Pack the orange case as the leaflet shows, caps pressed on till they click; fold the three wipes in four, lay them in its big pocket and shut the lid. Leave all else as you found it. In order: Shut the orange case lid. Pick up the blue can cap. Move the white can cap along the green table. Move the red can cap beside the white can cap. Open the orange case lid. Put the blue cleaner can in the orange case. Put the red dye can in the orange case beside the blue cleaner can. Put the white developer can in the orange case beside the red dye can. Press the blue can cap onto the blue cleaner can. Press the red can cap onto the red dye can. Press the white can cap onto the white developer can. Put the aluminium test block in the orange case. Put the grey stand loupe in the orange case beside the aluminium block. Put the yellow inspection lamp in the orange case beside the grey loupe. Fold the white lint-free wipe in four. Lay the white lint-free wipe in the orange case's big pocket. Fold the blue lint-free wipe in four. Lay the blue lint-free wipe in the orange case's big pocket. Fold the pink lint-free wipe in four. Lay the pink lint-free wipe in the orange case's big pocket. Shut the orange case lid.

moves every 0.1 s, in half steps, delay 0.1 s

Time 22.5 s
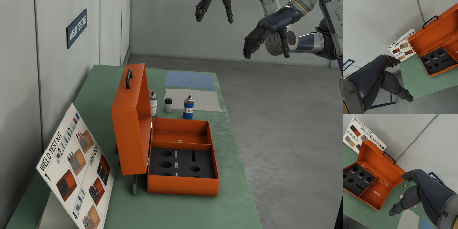C524 R543579646500600500400500490096t515488623i521606624m504606625r487607622l472604602e605592637 L570581545500600500600500510096t515512623i521394624m504394625r487393622l472396602e631591518

B528555483
B526551483
B524546484
B522542487
B519537489
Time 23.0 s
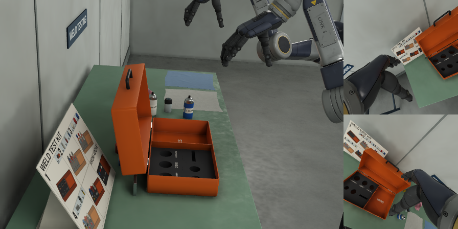C524 R532579625500600500400500497096t515488623i521606624m504606625r487607622l472604602e594592612 L552581523500600500600500503096t515512623i521394624m504394625r487393622l472396602e611591492

B515531490
B512524492
B509518494
B506512496
hold
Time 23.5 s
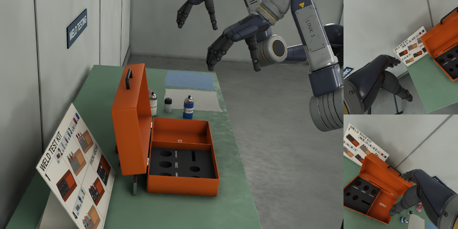C524 R526579615500600500400500500096t515488623i521606624m504606625r487607622l472604602e587592599 L543581512500600500600500500096t515512623i521394624m504394625r487393622l472396602e600591478

hold
hold
hold
hold
hold
